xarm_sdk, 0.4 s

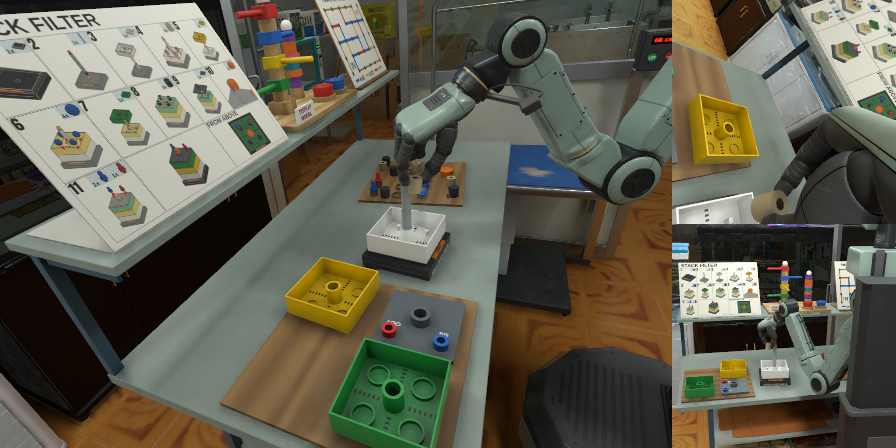R 548 317 210, 27 -11 -96, 69 71 12, 10, tips 20 35 149, 21 73 151, 8 54 76, -14 51 68. Base. Camera 316 914 494, 50 -70 -50, -85 -52 -12
arm.set_servo_cartesian([548.2, 317.0, 209.7, 173.0, 15.6, 134.0])
arm.set_gripper_position(72)
arm.move_thumb(19.9, 34.9, 148.7)
arm.move_index(20.9, 73.3, 150.7)
arm.move_middle(8.4, 54.2, 75.9)
arm.move_ring(-13.7, 51.2, 67.8)
base.move(0.0, 0.0, 0.0)

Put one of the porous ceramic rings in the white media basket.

arm.set_servo_cartesian([548.1, 317.1, 128.0, 177.6, 14.3, 135.5])
arm.set_gripper_position(0)
arm.move_thumb(20.7, 43.6, 146.8)
arm.move_index(22.1, 64.6, 148.2)
arm.move_middle(8.3, 53.9, 75.9)
arm.move_ring(-13.6, 51.0, 68.0)
